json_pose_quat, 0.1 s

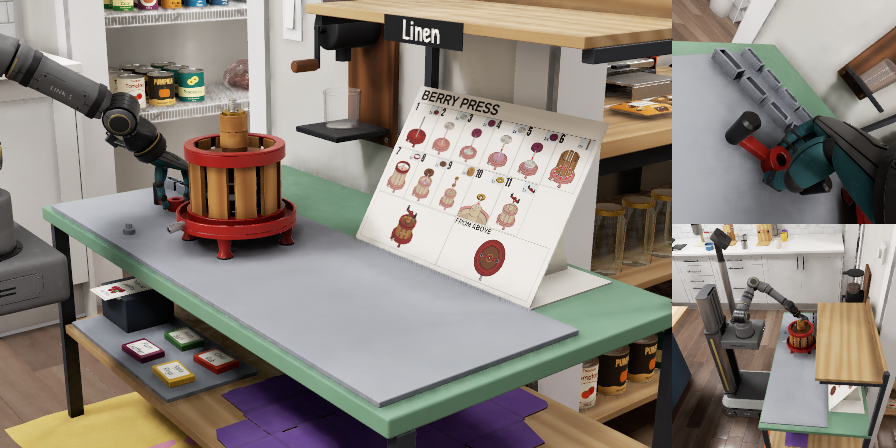R 498 156 26, 0 0 -100, 100 -3 0, 29, tips 13 18 105, 17 60 105, 4 59 106. Base. Camera -357 -1504 558, 57 76 -30, 80 -60 0
{"arm": {"position": [0.498, 0.156, 0.026], "rotation": [0.002, 0.718, 0.696, 0.000], "gripper": 0.029, "thumb": [0.013, 0.018, 0.105], "index": [0.017, 0.060, 0.105], "middle": [0.004, 0.059, 0.106]}, "base": [0.000, 0.000, 0.000]}

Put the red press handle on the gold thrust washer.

{"arm": {"gripper": 0.011, "thumb": [0.014, 0.035, 0.100], "index": [0.018, 0.051, 0.103], "middle": [0.004, 0.053, 0.103]}}
